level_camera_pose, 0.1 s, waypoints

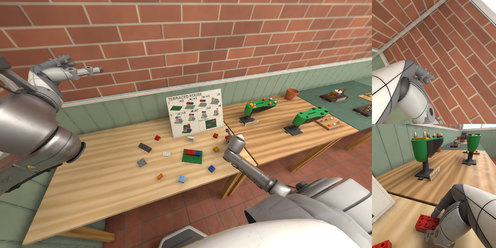R 322 702 572, -23 81 54, 92 0 39, 15, tips 15 27 134, 16 71 135, 7 47 80, -11 43 71. L -300 124 376, 41 -2 91, 91 1 -41, 104, tips 9 10 133, 25 -112 135, 6 -113 135, -11 -113 131. Camera 723, 0 69 72, 100 0 0
R581675393477581554592500539015t500500500i500500500m500500500r500500500 L425531344541498591591501459104t500500500i500500500m500500500r500500500

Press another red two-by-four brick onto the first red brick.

R581672393477581554592500539000t505541482i508459480m500500494r500500495
